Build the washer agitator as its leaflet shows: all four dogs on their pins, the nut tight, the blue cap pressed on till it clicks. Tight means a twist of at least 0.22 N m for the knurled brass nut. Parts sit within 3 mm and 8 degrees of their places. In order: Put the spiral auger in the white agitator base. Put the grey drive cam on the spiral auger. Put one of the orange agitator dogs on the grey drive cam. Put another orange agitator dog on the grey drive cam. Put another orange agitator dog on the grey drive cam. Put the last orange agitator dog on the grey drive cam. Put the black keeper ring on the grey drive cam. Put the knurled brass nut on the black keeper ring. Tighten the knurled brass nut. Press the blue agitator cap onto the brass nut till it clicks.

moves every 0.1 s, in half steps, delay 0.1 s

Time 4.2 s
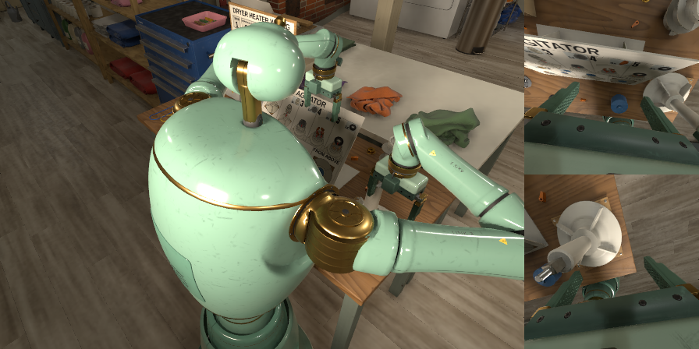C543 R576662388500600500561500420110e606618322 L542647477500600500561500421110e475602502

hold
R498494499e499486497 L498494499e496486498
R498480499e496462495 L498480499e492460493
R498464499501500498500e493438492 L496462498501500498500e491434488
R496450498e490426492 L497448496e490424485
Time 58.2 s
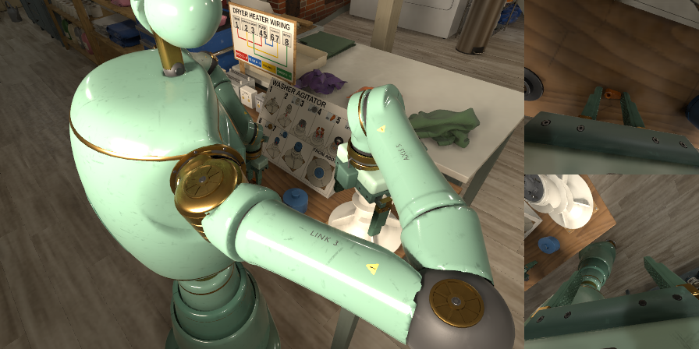C543 R541622353500600500535500406110e541576281 L484711466500600500570500429027e447618515

hold
hold
hold
L500480500
L501458498
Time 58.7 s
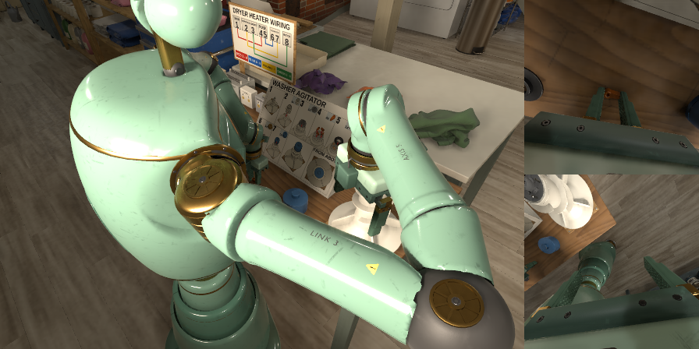C543 R541622353500600500535500406110e541576281 L484711466500600500570500429026e447618515

L509434491
L520420484
L541410468502500501500e546472503
L558406452
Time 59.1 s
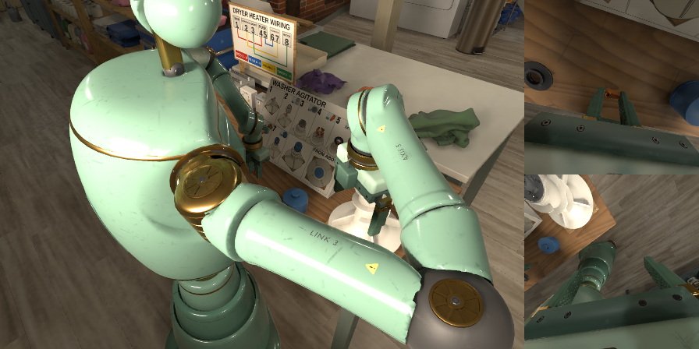C543 R541622353500600500535500406110e541576281 L486699465501600500570499429026e447613517

L563406439502502501500
L562406433
L565408428500502500500
L570416427499502502500
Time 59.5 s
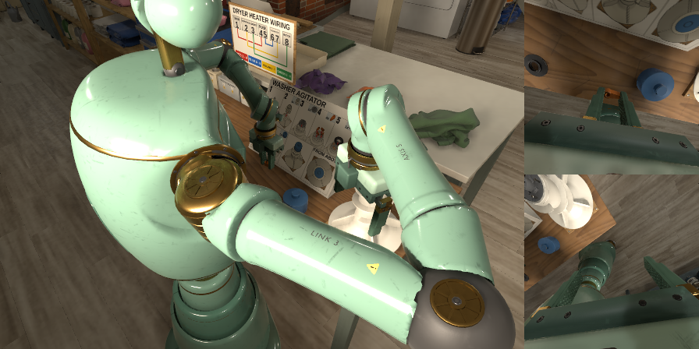C543 R541623353500600500535500406110e541576281 L499679453501600501570500428026e464608514

L581426428
L590434428500502500500
L595442427
L597448428
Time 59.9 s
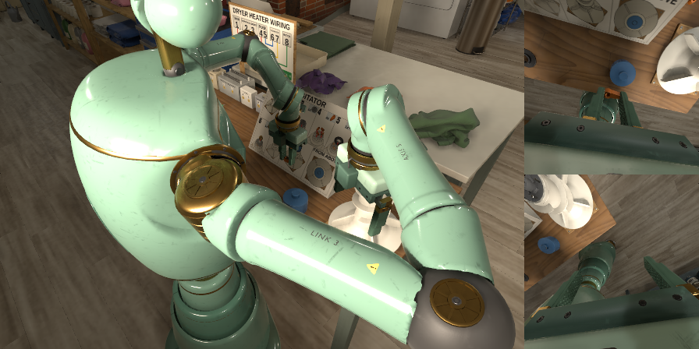C543 R541623353500600500535500406110e541576281 L516663438500600501569501428026e487598504

L599454427498502499500
L601458428
L605460430e559484409
L607464429499502497500e551490403
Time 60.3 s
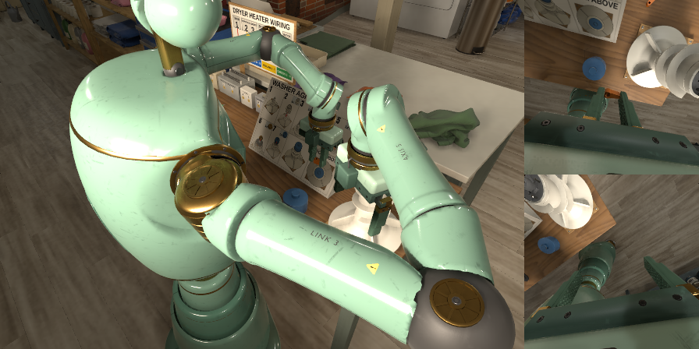C543 R541622353500600500535500406110e541576281 L536654423499600500568501427026e503591486

L606468428e546494395
L601474432
L584492446
L565510460
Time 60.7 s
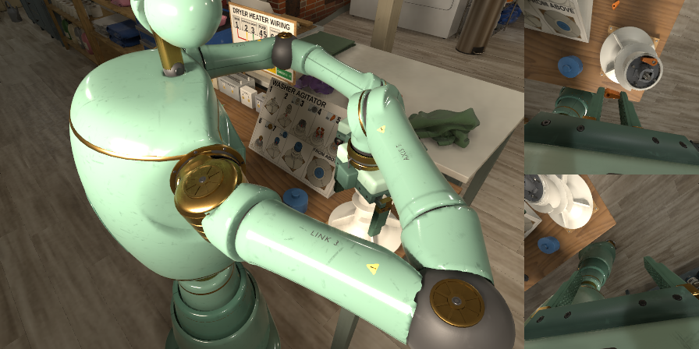C543 R541623353500600500535500406110e541576281 L558647408498600500567501426026e513589464

L537528482
L515536494
L503526504
hold
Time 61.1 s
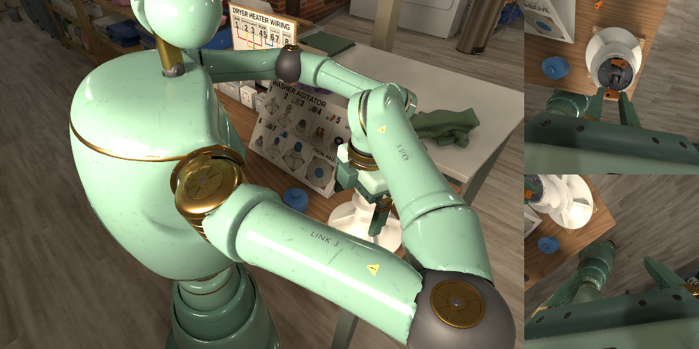C543 R541622353500600500535500406110e541576281 L567651403499600500568501426026e515592453

hold
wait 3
L499500502
hold
hold
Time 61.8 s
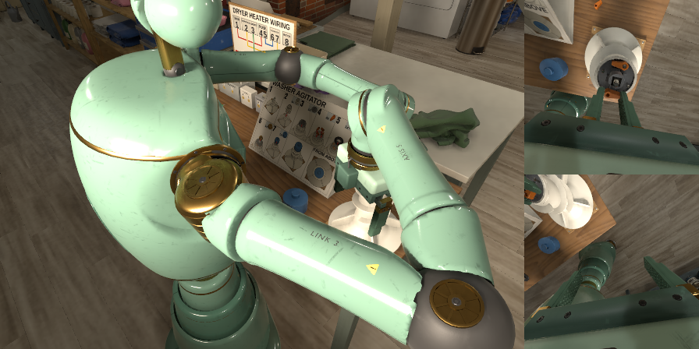C543 R541622353500600500535500406110e541576281 L567652403500600500567500426026e515593453

hold
L500502500500502500500
L500506500
L500508500
L500508500
L498508499
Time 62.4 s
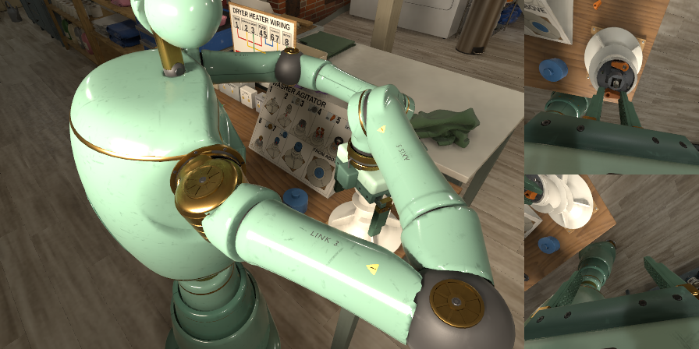C543 R541622353500600500535500406110e541576281 L567653403500600500567500426026e515594453

L498510499
L497510501
L499508502
L500508500
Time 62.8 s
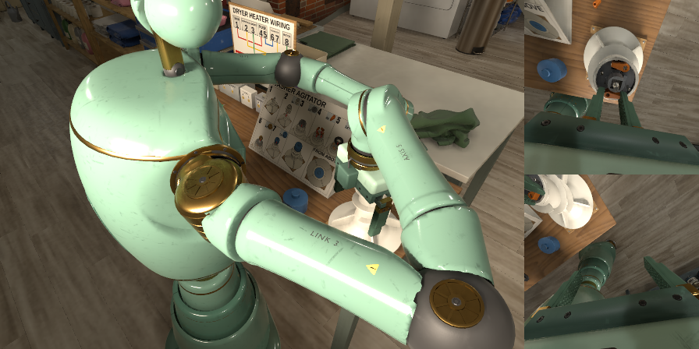C543 R541622353500600500535500406110e541576281 L567656403500600500567500426026e515595453

L500508500
L500500500
hold
hold
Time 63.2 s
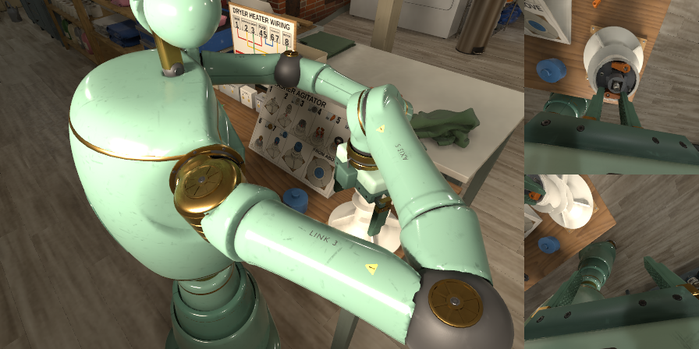C543 R541622353500600500535500406110e541576281 L567656403500600500567500426026e515596453

hold
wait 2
L498500499500500500515
L498500499500500500509
hold
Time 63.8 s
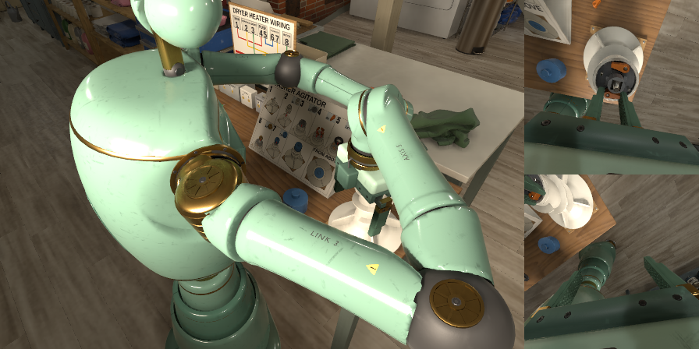C543 R541622353500600500535500406110e541576281 L567656403500600500567500426028e515596453

L499500502
hold
hold
L499496502
L500482500
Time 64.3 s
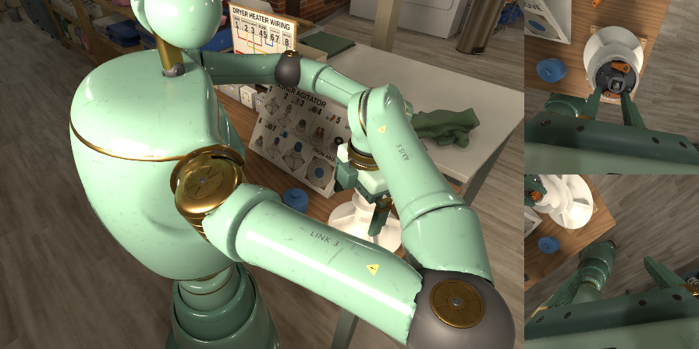C543 R541622353500600500535500406110e541576281 L567656403500600500567500426035e515596453

L499464502500498500507
L491442509500492500500
L482430520499486502500
L463440542499482502500
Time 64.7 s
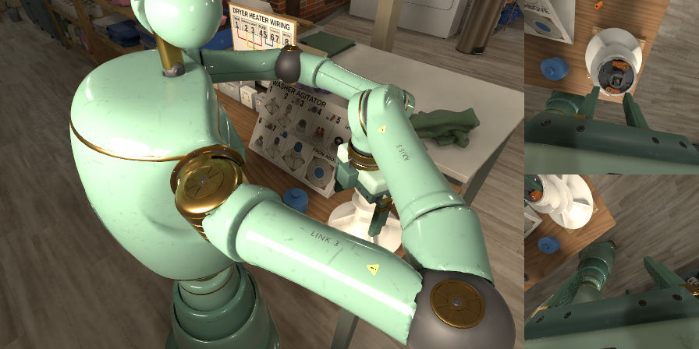C543 R541623353500600500535500406110e541576281 L567649404500600500569500427042e515591455

L448466565499480502500
L441496575498482504500
L446516569498484504500
L458524552498486504500
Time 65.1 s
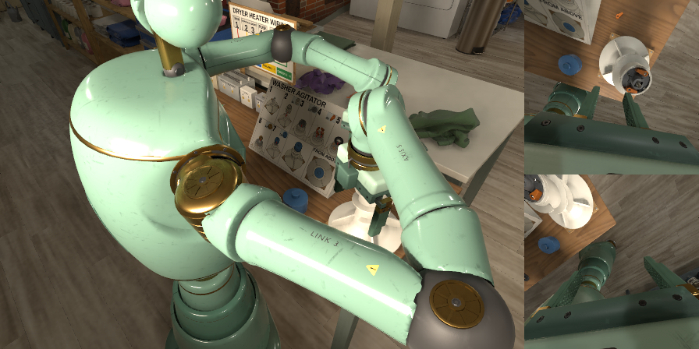C543 R541622353500600500535500406110e541576281 L558641415500600499577499437042e511585471

L469522536498490504500
L482512520499494502500
hold
hold
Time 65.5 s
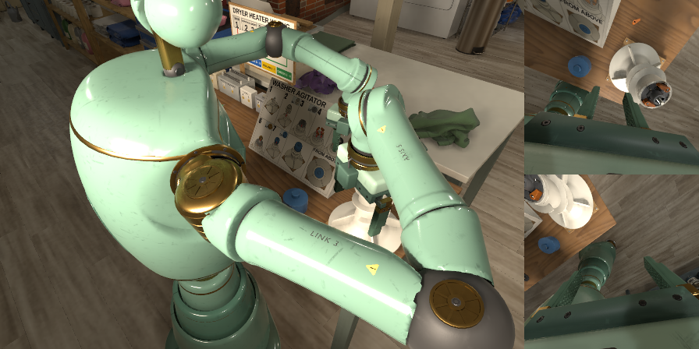C543 R541622353500600500535500406110e541576281 L551645423499600498582500443042e507586481

hold
L498500499
hold
B501500495
B502501485
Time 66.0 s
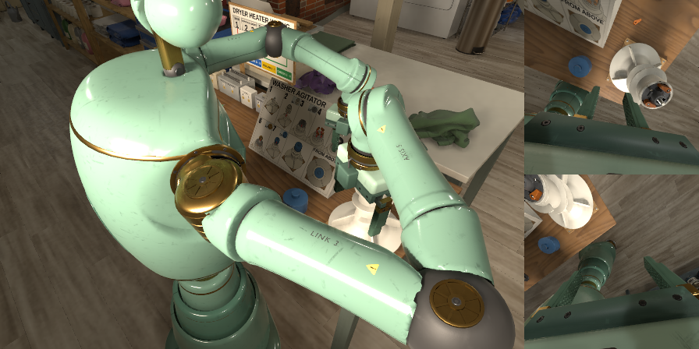C543 R541622353500600500535500406110e541576281 L551645423499600498582500443042e506586481

B504502473
B506503462
B508503451
B510504442
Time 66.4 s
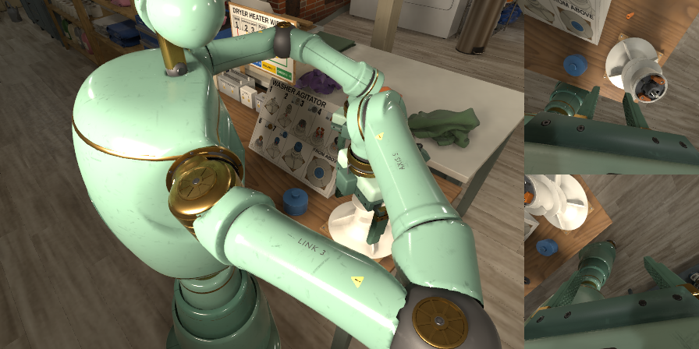C543 R540622348500600500528500404110e534576276 L555645417499600498578500437042e515586478

B511504434
B512505427
B512505422
B513505420
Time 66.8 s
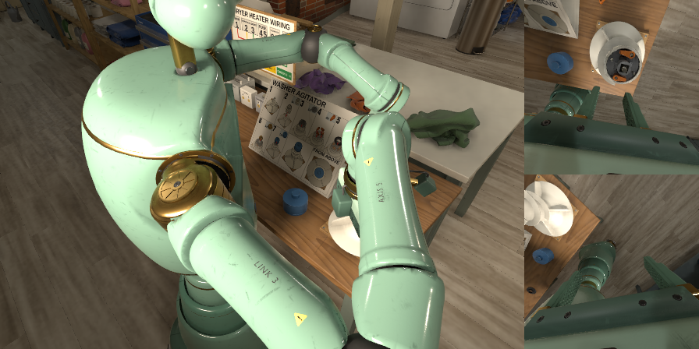C543 R536622334500600500510500400110e517576265 L563646400498600498565500424042e535586467

B513505419
B513505420
B512505423
B512505428
